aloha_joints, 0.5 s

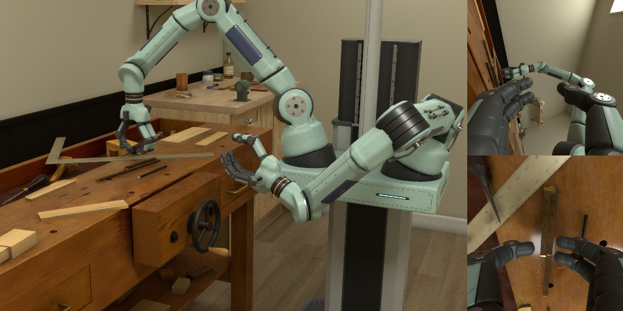R joints 58 15 -20 100 -13 53 -172, 185 -751 914, 0 -1 -100, 15 99 -1, 34, tips 0 -29 159, 15 27 160, -15 27 160. L joints -5 80 26 111 66 83 -28, 344 -302 1016, -23 -88 42, 11 41 91, 44, tips 0 34 177, 15 -32 178, -15 -32 178. Torso joints 492. Camera 1877 415 1455, -87 -41 -26, -42 91 0
[-0.086, 1.396, 0.450, 1.943, 1.149, 1.444, -0.486, 0.29, 0.000, 0.034, 0.177, 0.015, -0.032, 0.178, -0.015, -0.032, 0.178, 1.020, 0.265, -0.346, 1.748, -0.234, 0.919, -3.010, 0.23, 0.000, -0.029, 0.159, 0.015, 0.027, 0.160, -0.015, 0.027, 0.160, 0.492]

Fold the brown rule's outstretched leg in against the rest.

[-0.086, 1.395, 0.449, 1.944, 1.150, 1.442, -0.485, 0.29, 0.000, 0.034, 0.177, 0.015, -0.032, 0.178, -0.015, -0.032, 0.178, 1.048, 0.302, -0.319, 1.780, -0.204, 0.835, -2.980, 0.22, 0.000, -0.030, 0.159, 0.015, 0.027, 0.160, -0.015, 0.027, 0.160, 0.492]
